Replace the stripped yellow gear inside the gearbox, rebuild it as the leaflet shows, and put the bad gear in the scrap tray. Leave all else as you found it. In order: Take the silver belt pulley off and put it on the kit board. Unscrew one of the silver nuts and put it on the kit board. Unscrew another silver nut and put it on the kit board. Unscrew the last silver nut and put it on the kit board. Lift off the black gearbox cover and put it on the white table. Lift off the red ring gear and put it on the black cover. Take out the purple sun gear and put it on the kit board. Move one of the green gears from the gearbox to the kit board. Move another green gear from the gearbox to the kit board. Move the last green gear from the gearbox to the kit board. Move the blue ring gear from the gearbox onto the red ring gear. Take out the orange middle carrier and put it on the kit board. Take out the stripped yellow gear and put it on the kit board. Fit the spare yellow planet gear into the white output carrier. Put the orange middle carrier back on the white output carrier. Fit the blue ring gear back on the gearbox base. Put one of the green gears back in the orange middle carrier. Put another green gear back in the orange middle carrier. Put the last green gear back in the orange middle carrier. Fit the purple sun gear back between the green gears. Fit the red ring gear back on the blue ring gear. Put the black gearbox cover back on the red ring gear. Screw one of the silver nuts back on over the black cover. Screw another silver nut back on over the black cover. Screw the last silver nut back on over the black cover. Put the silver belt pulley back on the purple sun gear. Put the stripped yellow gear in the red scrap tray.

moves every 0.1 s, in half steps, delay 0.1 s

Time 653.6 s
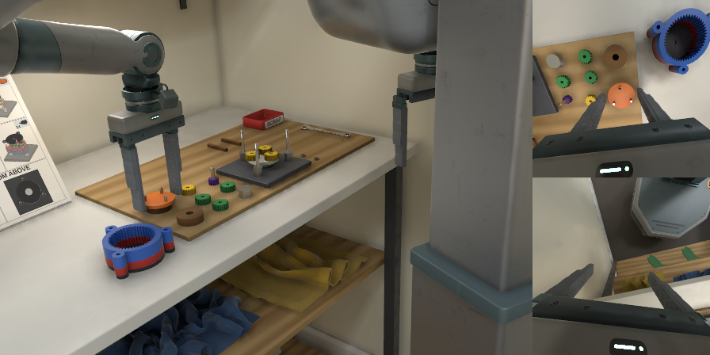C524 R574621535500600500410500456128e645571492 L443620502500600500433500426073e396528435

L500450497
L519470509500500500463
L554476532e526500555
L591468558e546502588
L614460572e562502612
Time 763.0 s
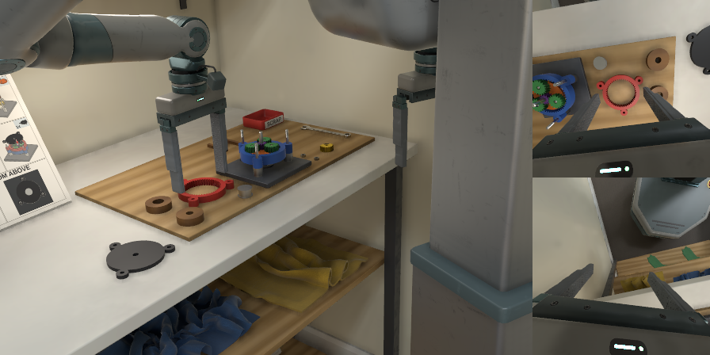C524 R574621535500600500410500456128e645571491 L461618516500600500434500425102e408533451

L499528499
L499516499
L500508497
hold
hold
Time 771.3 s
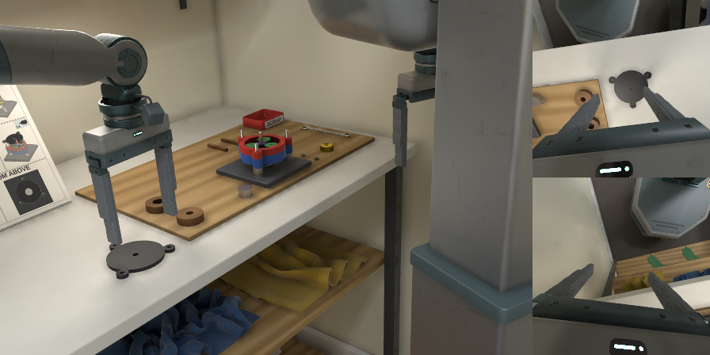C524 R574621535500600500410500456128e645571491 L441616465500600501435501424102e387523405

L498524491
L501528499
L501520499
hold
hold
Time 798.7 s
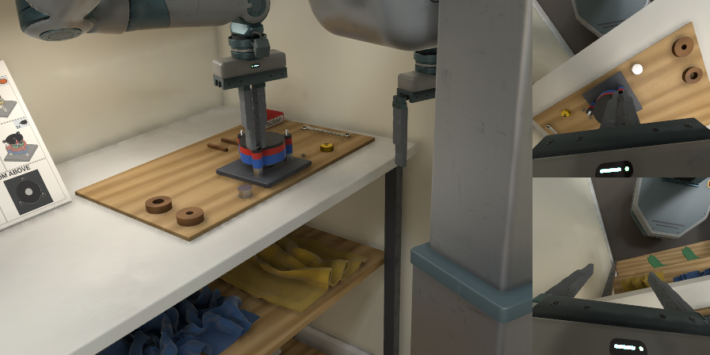C524 R574621535500600500410500456128e645571491 L488606526500600501406501466009e423525472

L500496497499646501500
L500496497500646500500
L500496497500648500500e503462519
L500496497500648500500
L500496497500646500500
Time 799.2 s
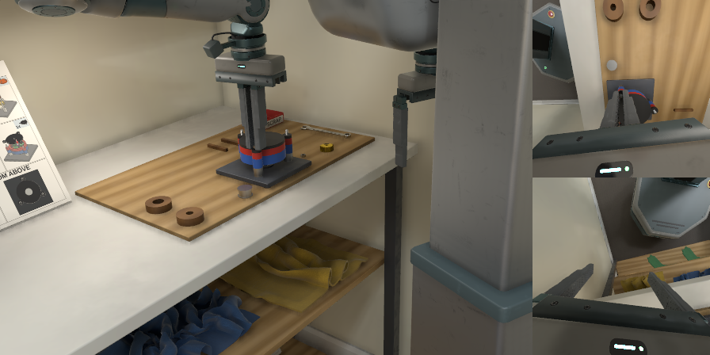C524 R574621535500600500410500456128e645571491 L488606526501600499425501566009e423518476

L500496497500646500500
L499496496500646500500e505466514
L499496496501646499500
L499496496501646499500
L499496496500646500500
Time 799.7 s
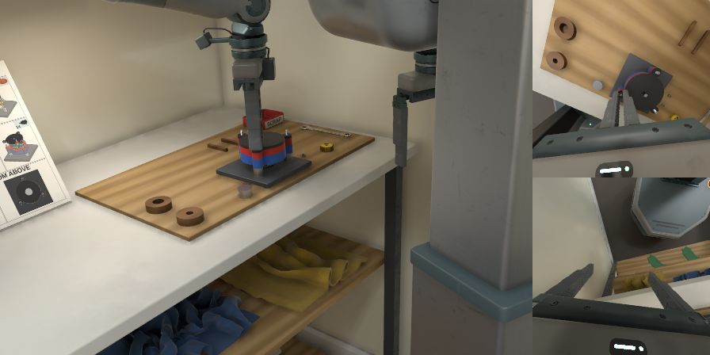C524 R574621535500600500410500456128e645571491 L488606526500600499522501598009e424510479

L500496497500648500500e507468513
L500496497500646500500
L500496497500646500500
L500496497500646500500
L500496497500646500500e505474509
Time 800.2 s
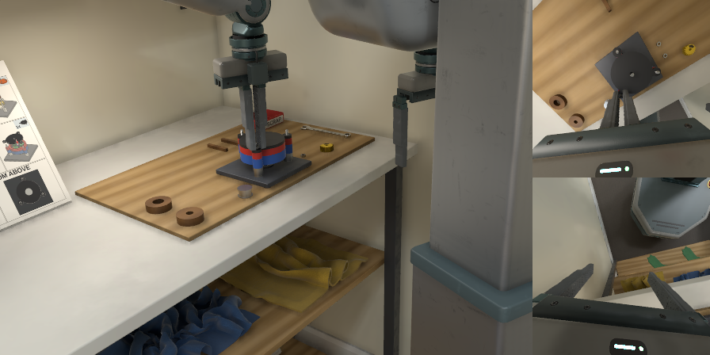C524 R574621535500600500410500456128e645571491 L488606526500600500596501528009e425505482

L500496497500626500500
L500496497500544500500
L500496497500452500515
L500496497501384499508e493516493
L497496497501358499500
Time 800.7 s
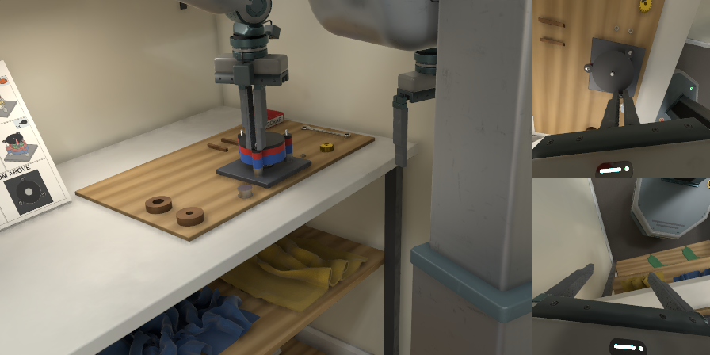C524 R574621535500600500410500456128e645571491 L489606526499600500595501469020e426502483

L497498497500354500500
L497498497500354500500
L499500499500354500500e498526491
L500500497500354500500
L500498497500354500500
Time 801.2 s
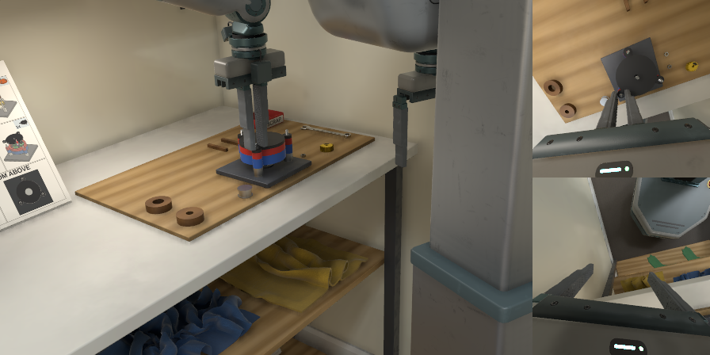C524 R574621535500600500410500456128e645571491 L488606526500600500575500566017e424507480

L500498497500354500500
L499498499500352500500
L499498499500352500500e498530489
L497500497500354500500
L500500497500354500500
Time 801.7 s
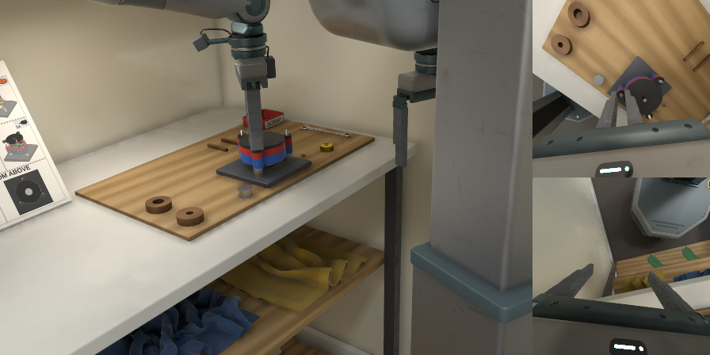C524 R574621535500600500410500456128e645571491 L488606526500600500477501597017e423513478

L500498497500354500500
L500498497500354500500e502534487
L500498497500354500500
L500500497500354500500
L500498497500352500500e503538486
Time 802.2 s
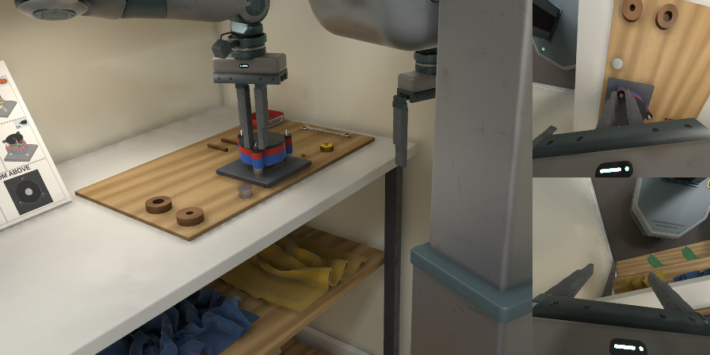C524 R574621535500600500410500456128e645571491 L488606526501600500404501528017e422520475

L497500497500350500500
L499498499500348500500
L499500499500348500500e509542483
L499498499500346500500
L499498499500346500500
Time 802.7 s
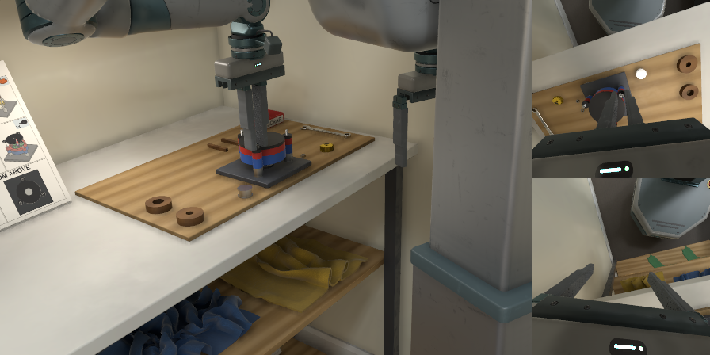C524 R574621535500600500410500456128e645571491 L489606526500600500431500427017e424529471

L500498497500360500500e512542484
L500498497500406500500
hold
L500498497501486501500
L499498499
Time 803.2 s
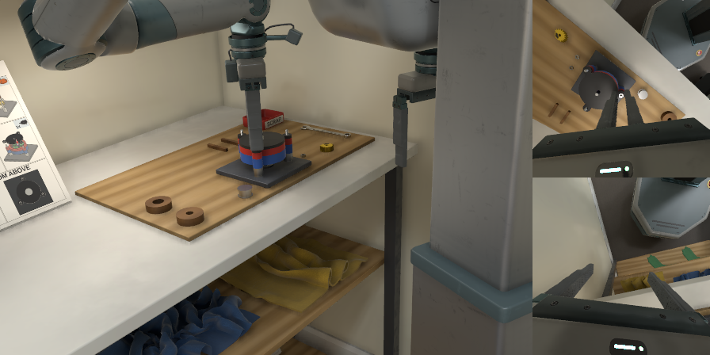C524 R574621535500600500410500456128e645571491 L488606526500600500510500400017e426536468

hold
L499498499500502500489
L500498497500536500500
L500498497500584500500
L500498497500628500500e488458516
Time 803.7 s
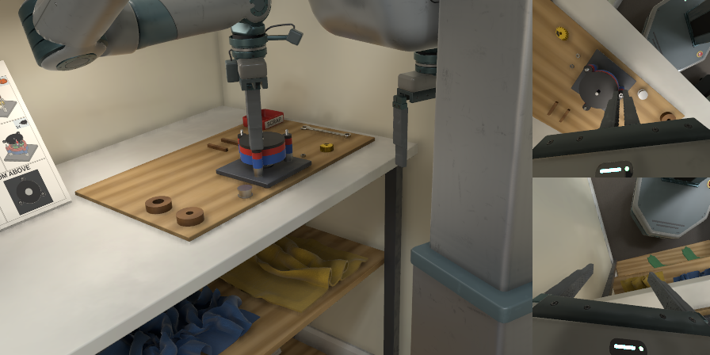C524 R574621535500600500410500456128e645571491 L488606526500600500507500400009e426536469

L500498497500648500500
L500498497500654500500
L500498497500654500500
L500498497499652499500e495458518
L500498497500648500500
